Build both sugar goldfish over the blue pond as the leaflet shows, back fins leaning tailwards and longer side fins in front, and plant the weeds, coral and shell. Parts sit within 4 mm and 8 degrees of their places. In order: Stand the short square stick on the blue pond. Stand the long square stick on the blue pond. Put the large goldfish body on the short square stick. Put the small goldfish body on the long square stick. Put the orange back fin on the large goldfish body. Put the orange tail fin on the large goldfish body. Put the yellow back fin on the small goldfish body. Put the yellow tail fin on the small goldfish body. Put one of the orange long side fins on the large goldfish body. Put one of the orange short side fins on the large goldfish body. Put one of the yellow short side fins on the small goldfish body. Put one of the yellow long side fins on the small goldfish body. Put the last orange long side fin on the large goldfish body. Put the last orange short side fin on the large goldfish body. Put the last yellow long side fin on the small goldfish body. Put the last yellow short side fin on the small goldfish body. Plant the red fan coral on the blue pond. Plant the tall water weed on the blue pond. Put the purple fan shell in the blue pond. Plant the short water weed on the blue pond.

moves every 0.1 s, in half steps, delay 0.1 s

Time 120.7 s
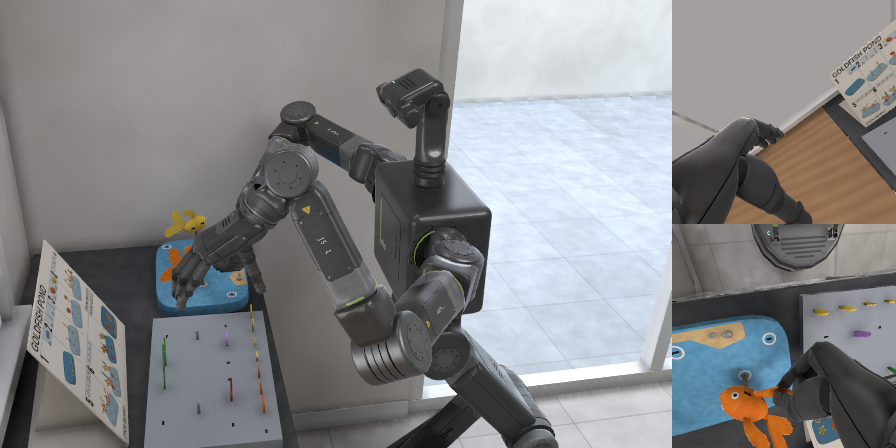C526 R434735663424553538534581452000t515540624i516553626m507545563r490543556l478542551e485662722 L463646492500600500598500520096t515512623i521394624m504394625r487393622l472396602e527661478

R499502508498500499500
R497504509
R497504509
R497504509
R497504509
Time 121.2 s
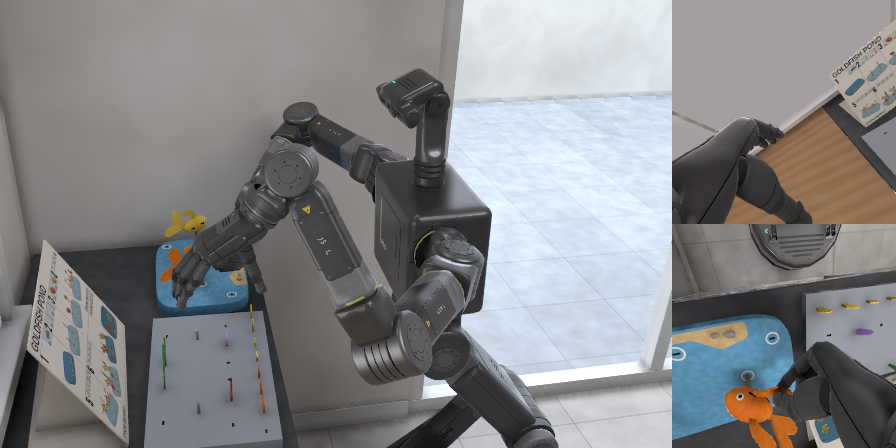C526 R433736665425554537533580451000t515540624i516553626m507545563r490543556l478542551e487663723 L463646492500600500598500520096t515512623i521394624m504394625r487393622l472396602e527661478

R497504509
R496504511
R496504511
R496504511
R497504509
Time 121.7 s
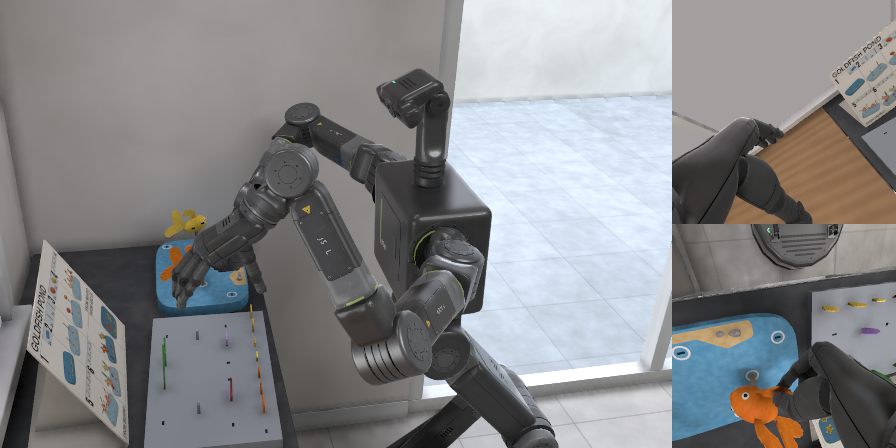C526 R432737667425554537533580451000t515540624i516553626m507545563r490543556l478542551e488664724 L463646492500600500598500520096t515512623i521394624m504394625r487393622l472396602e527661478

hold
hold
hold
R499500502t502509497i501491497
Rt501503499i501497499
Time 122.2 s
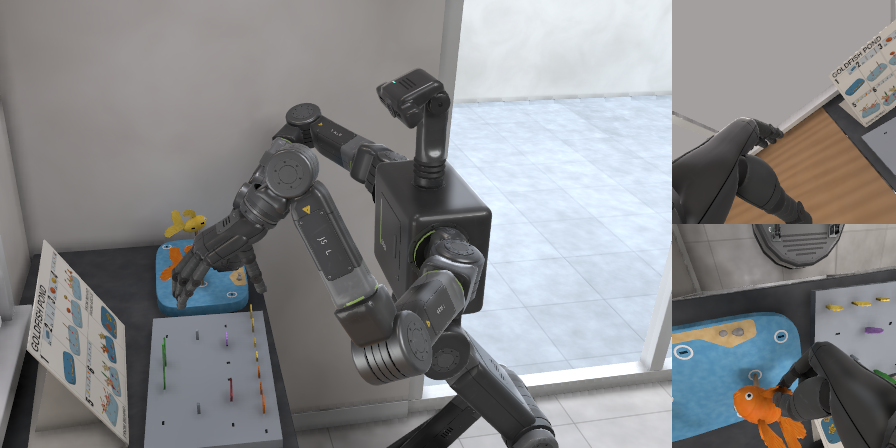C526 R432738669425554537533581451000t515540624i516553626m507545563r490543556l478542551e489665725 L463646492500600500598500520096t515512623i521394624m504394625r487393622l472396602e527661478

Rt500499500i500501500
Rt500499500
Rt500498500i499502500
Rt500498500
Rt500494500i499506500m500500502r500499501l500499501
R503496499t500493500i499508500m500498504r500500503
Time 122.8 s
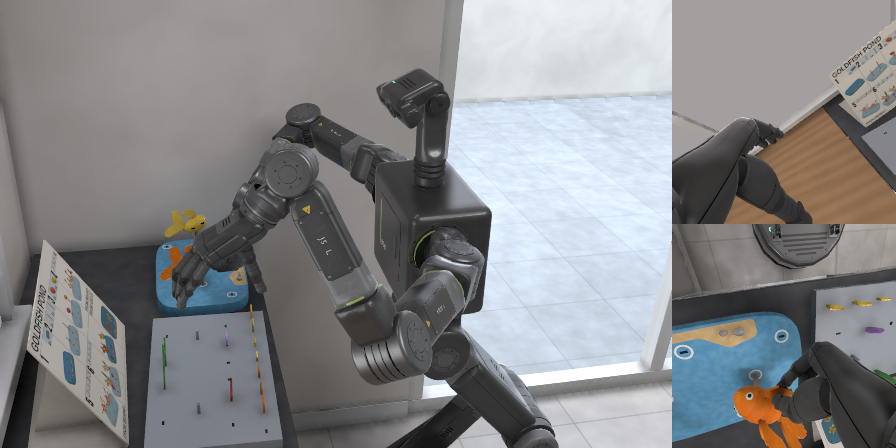C526 R432738669425554537533581451000t515537624i516556626m507545563r490543556l478542551e489665725 L463646492500600500598500520096t515512623i521394624m504394625r487393622l472396602e527661478

R512490489m500499507r500499504l500499504
R523480476m500500504r500498507l501497505
R534474452500494494500m500500502l501498505e479480480
R539472431499488485500m500500502r500499505l501499504e464474464
R542476409498482474500r500500502e448468444
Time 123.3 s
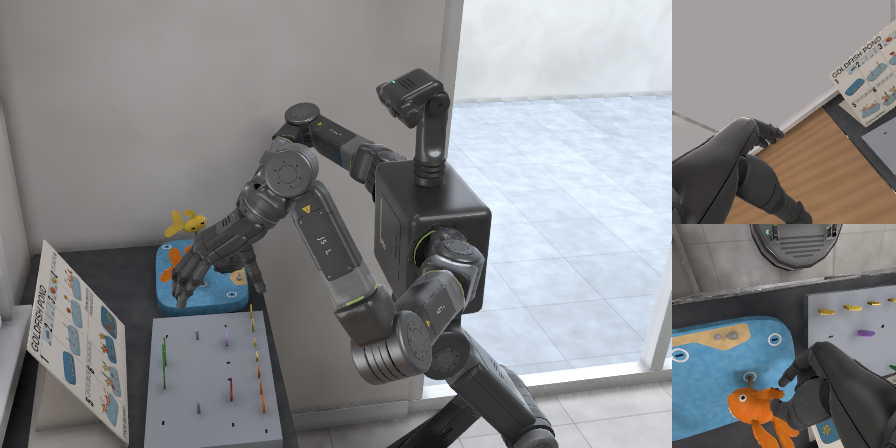C526 R436735663425556536536580452008t515530624i515564626m507543569r490540564l478539557e485662722 L463646492500600500598500520096t515512623i521394624m504394625r487393622l472396602e527661478

R541480394497478465500m499500502r500500502l501500502e438468428
R542484385499474461500m499500502
R540484385499472461500m500500502l500500501
R540486385497472461500m500500502
R540490385497472461500m500500502
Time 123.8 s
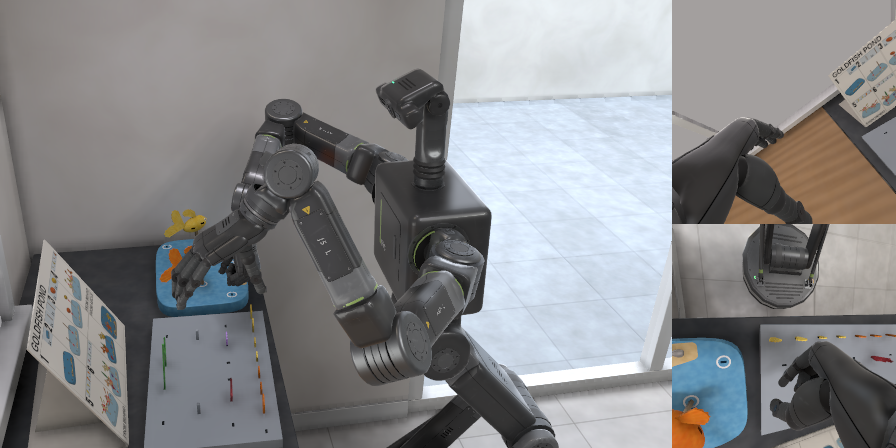C526 R445732640436573523562567460008t515530624i515564626m506543572r490540566l479539559e473657707 L463647492500600500598500520096t515512623i521394624m504394625r487393622l472396602e527662478

R540492385497474461500
R540496385497474461500
R538502384497474459500e460520389
R538510386497472459500
R537518388497472461500
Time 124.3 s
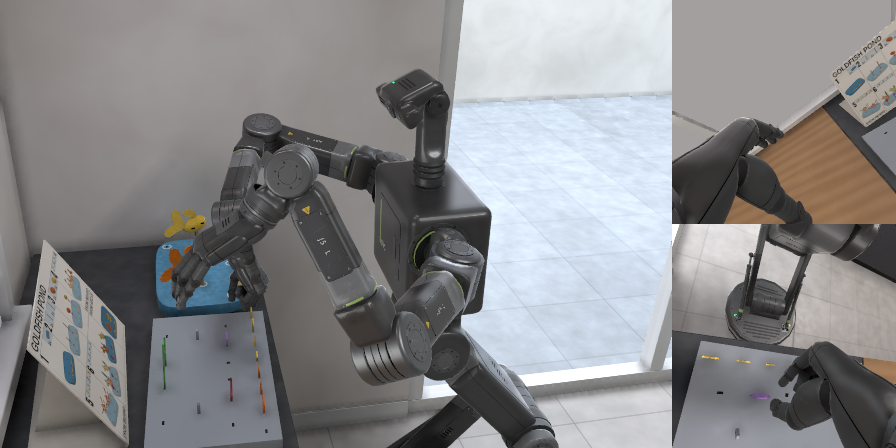C526 R456731608463593509590538478008t515530624i515564626m506543574r490540566l478539560e460660677 L463646492500600500598500520096t515512623i521394624m504394625r487393622l472396602e527661478

R539530389497472461500
R537536392497472461500
R535544394497472461500
R532550401497476465500
R528552412496478469500e528578383
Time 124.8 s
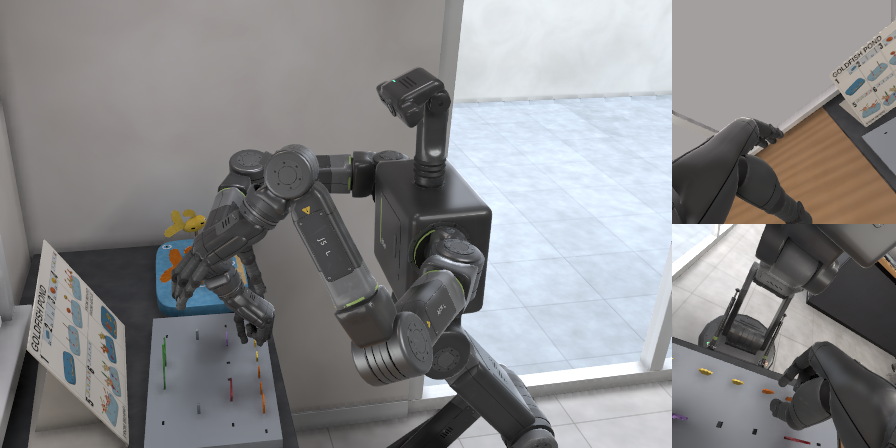C526 R465739584491600503600509497008t515530624i515564626m506543574r490540566l478539560e458673653 L463647492500600500598500520096t515512623i521394624m504394625r487393622l472396602e527661478

R521548440497484478500e530574415
R511540470498492489500e523562453
R503522492e512536483
Re505514491
R501500503
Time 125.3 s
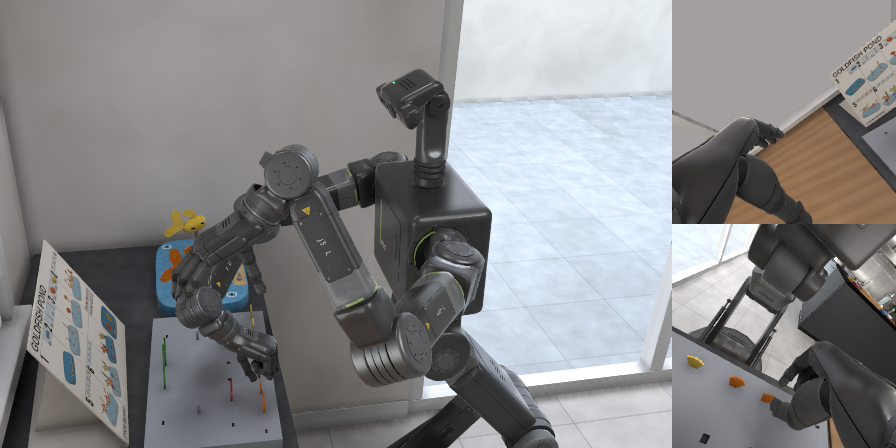C526 R470750570508600501599492509008t515530624i515564626m506543574r490540566l478539560e464688635 L463646492500600500598500520096t515512623i521394624m504394625r487393622l472396602e527661478

R501498503500500500500
hold
hold
R499512504496502499500t500505500i501493500
R499526504492502497500
